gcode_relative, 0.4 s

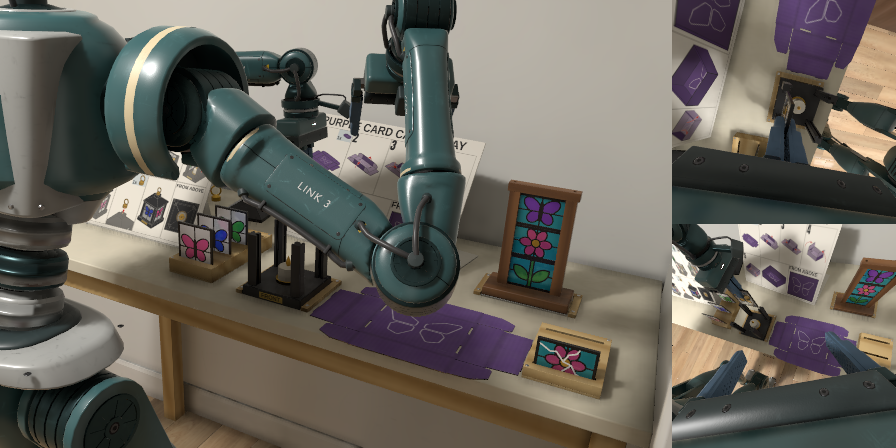R 318 -373 1166, 56 31 -77, 48 -87 -1, 110. L 473 -139 1007, 0 -10 -100, -100 -1 0, 3. Base. Camera -538 -705 1352, 84 41 -35, 46 -89 5

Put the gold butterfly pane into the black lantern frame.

T2 G91 G1 X1.0 Y2.1 Z-5.7 A0.0 B0.0 C-0.5 S0.0
